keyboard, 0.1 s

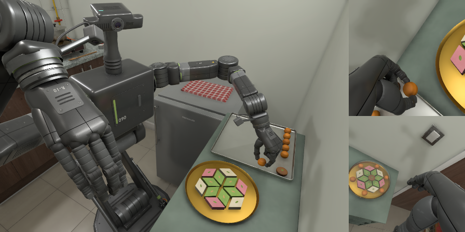R -121 257 235, 0 100 0, 75 0 -66, 96, tips 15 -12 123, 21 106 124, 4 106 125, -13 107 122, -28 104 102. L 348 589 558, 1 100 0, -56 0 83, 15, tips 15 -26 124, 15 -67 125, 6 -44 66, -10 -42 59, -22 -40 54. Base. Camera 655, 1 57 82, 100 -2 0

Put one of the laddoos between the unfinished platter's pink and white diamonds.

L> a18 f1 s7 x15
